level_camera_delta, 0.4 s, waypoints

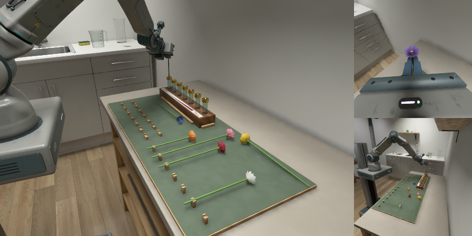R -49 233 1147, 29 49 83, 95 0 -33, 4. Base. Camera 1273, -1 44 90, 100 2 0

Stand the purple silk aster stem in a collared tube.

R500550500500500500502 B500500500
